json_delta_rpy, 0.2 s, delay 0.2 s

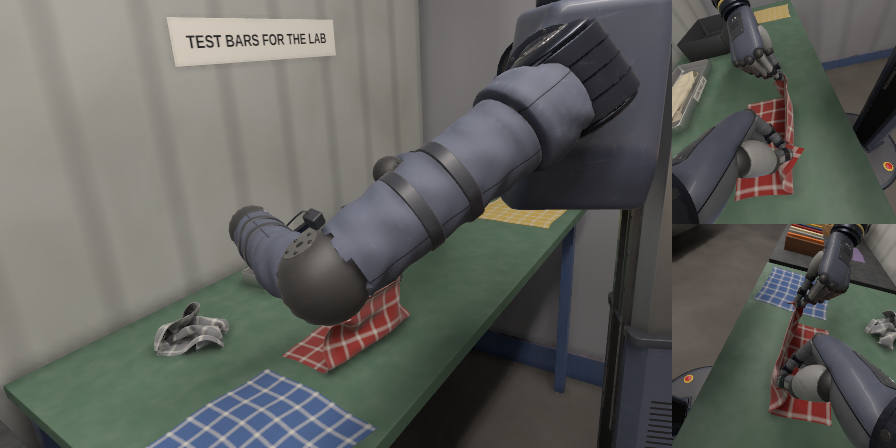R 322 -95 116, -38 14 -91, 52 85 -9, 0, tips 13 49 123, 16 58 125, 7 46 63, -10 42 56, -22 42 51. L 401 83 117, -38 15 -91, 16 98 9, 0, tips 18 -52 122, 15 -63 125, 6 -45 63, -10 -43 56, -22 -42 51. Base. Camera 156 809 530, 29 -90 -31, -96 -28 -9

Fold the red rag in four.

{"right": {"position": {"x": 11.4, "y": -4.3, "z": -10.6}, "rotation": {"roll": 0.8, "pitch": 2.1, "yaw": 0.0}}, "left": {"position": {"x": 12.0, "y": -3.8, "z": -10.6}, "rotation": {"roll": 0.7, "pitch": 2.2, "yaw": 0.1}, "grip": 0.01}}
